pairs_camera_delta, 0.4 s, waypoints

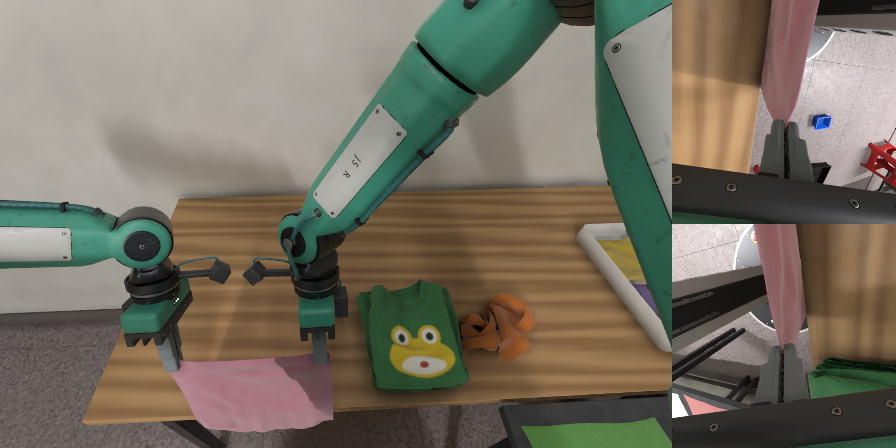R -25 206 506, 3 94 35, -6 -34 94, 2. L -254 214 500, 3 95 32, 5 32 -95, 2. Base. Head -3 46. Camera 1432, 0 -69 -72

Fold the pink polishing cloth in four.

R: position x=-3 y=-20 z=+46 rotation rx=+7.3 ry=-4.0 rz=+6.4 grip=-1 | L: position x=-2 y=-20 z=+47 rotation rx=+3.4 ry=+0.0 rz=+0.1 grip=+1 | base forward=+0 left=+0 turn_left=+0.0 | head pan=-0.1 tilt=+0.0
